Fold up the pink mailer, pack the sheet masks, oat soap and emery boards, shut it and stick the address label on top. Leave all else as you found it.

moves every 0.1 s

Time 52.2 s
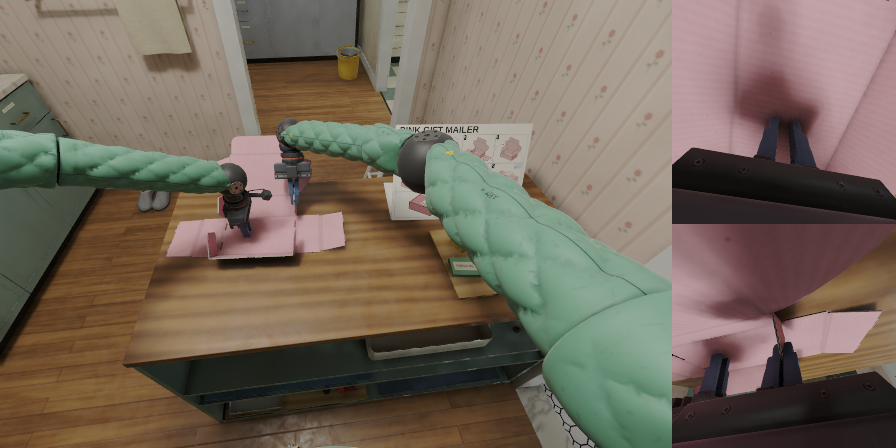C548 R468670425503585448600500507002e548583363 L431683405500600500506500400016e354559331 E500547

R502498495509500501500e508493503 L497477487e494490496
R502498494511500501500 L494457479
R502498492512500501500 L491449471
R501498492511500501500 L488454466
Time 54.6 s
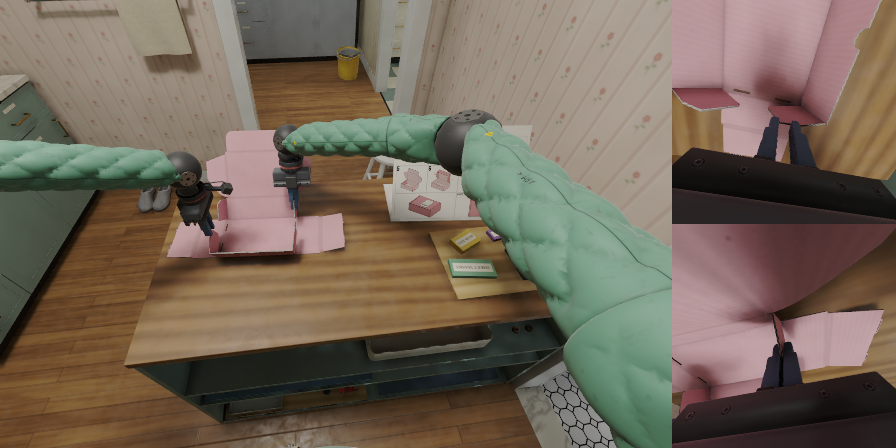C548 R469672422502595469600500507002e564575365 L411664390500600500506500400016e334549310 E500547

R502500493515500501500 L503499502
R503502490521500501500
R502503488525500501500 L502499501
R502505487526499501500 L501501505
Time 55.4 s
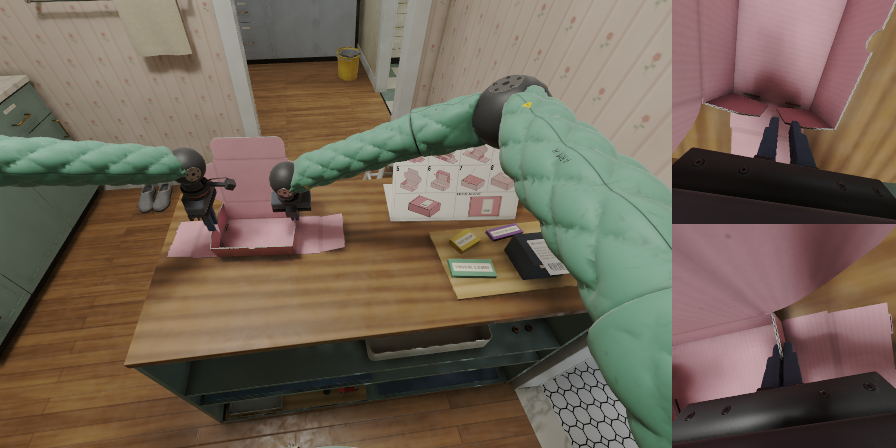C548 R469675415498596528600500507002e577560367 L411666396500600500506500400016e337550314 E500547

R501502496509500500500 L500511513
L500510509
R501499498501500500528 L500508504
hold
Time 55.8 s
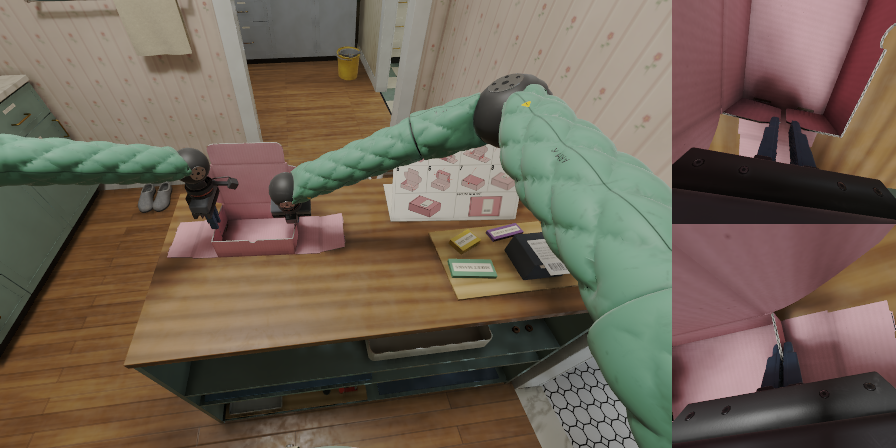C548 R469676414497592539600500507004e577560367 L411670402500600500506500400015e339552317 E500547

hold
R501499499
hold
hold
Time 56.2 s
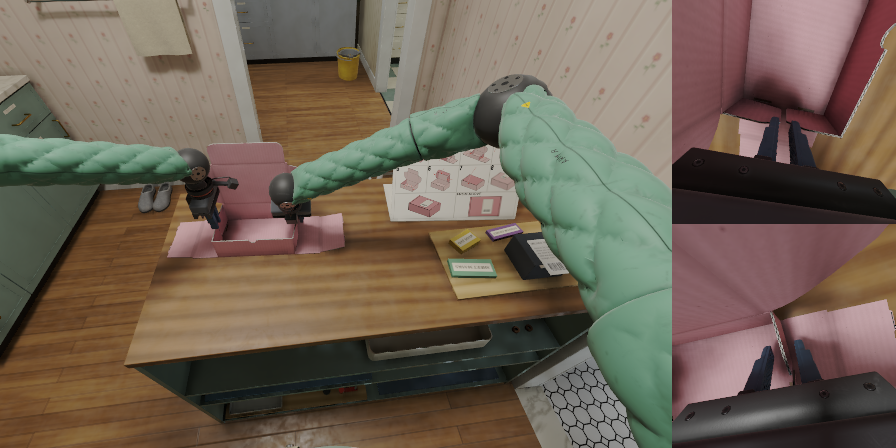C548 R469677414498592539600500507030e577560367 L411670402500600500506500400015e339552317 E500547

hold
R501504489497500500500
R501510481494500500500
R501511481493500500500
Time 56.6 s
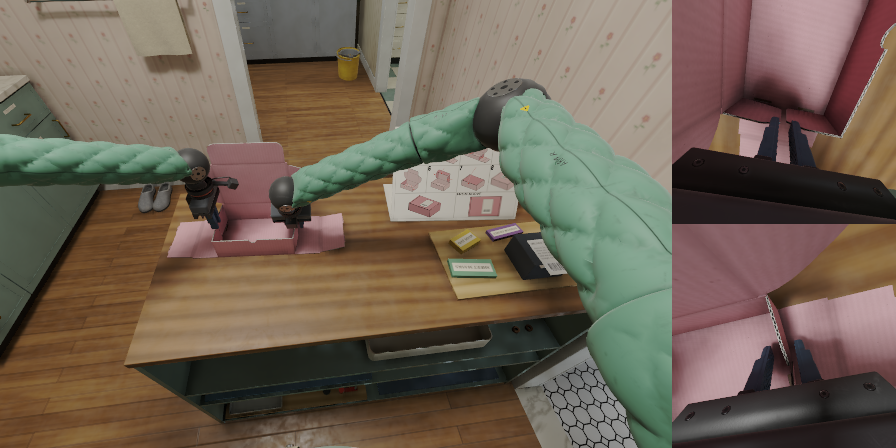C548 R469679410498594535600500507030e577562367 L411670402500600500506500400015e339552317 E500547

R501506487495500500500
R501502492
R501500496
hold
R501499499500500500470
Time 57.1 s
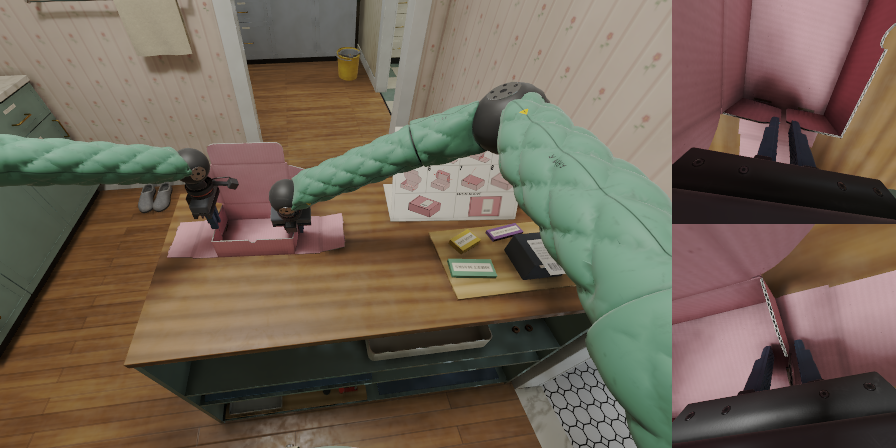C548 R469681407498595531600500507030e577563367 L411670402500600500506500400015e339552317 E500547

hold
hold
hold
hold
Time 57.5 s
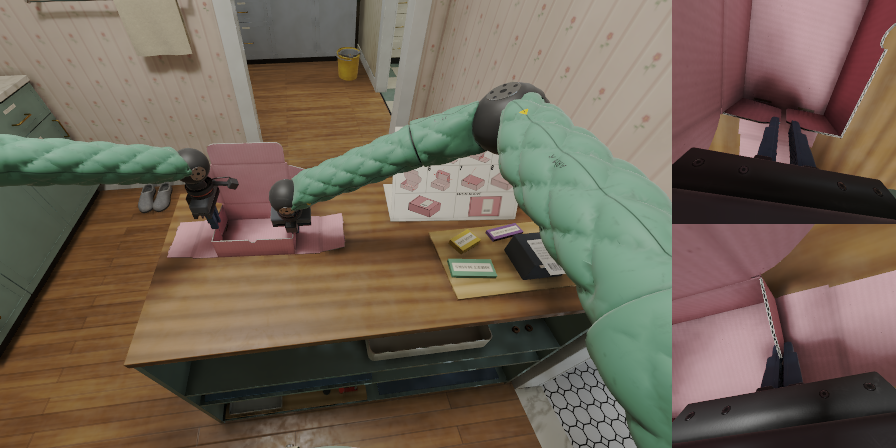C548 R469681407498595531600500507003e577563367 L411670402500600500506500400015e339552317 E500547

hold
L492488498500490500500e499496500
L482476498500479500500e493492492
Re495505500 L476478498500470500500e491494489
